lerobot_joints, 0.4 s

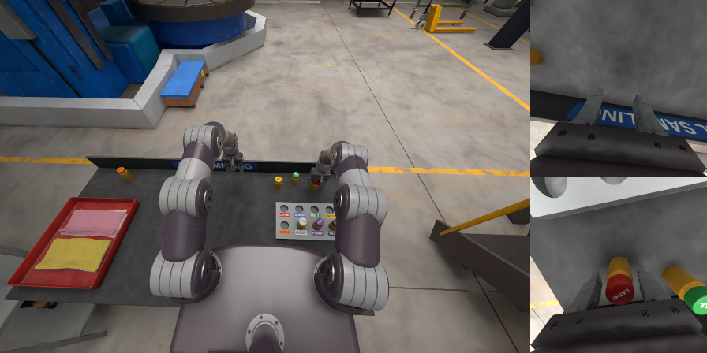R joints 7 67 19 59 1 35 -9, 550 -252 50, 0 1 -100, -2 100 1, 62. L joints -1 58 15 66 0 41 2, 562 184 129, 0 0 -100, -3 100 0, 54. Torso joints 814. Base. Camera 16 3 879, 57 3 -82, 5 -100 0
{"right_j1.pos": 7.5, "right_j2.pos": 66.8, "right_j3.pos": 19.0, "right_j4.pos": 59.0, "right_j5.pos": 0.7, "right_j6.pos": 34.9, "right_j7.pos": -9.3, "right_grip.pos": 66, "left_j1.pos": -0.6, "left_j2.pos": 57.6, "left_j3.pos": 15.4, "left_j4.pos": 66.1, "left_j5.pos": 0.1, "left_j6.pos": 40.9, "left_j7.pos": 2.0, "left_grip.pos": 57, "t1.pos": 813.8, "forward.pos": 0.0, "left.pos": 0.0, "turn_left.pos": 0.0}

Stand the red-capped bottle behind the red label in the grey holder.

{"right_j1.pos": 7.4, "right_j2.pos": 66.9, "right_j3.pos": 19.0, "right_j4.pos": 59.0, "right_j5.pos": 0.7, "right_j6.pos": 35.0, "right_j7.pos": -9.3, "right_grip.pos": 61, "left_j1.pos": -0.6, "left_j2.pos": 57.6, "left_j3.pos": 15.4, "left_j4.pos": 66.1, "left_j5.pos": 0.1, "left_j6.pos": 40.9, "left_j7.pos": 2.0, "left_grip.pos": 57, "t1.pos": 813.8, "forward.pos": -0.1, "left.pos": 0.0, "turn_left.pos": 0.0}
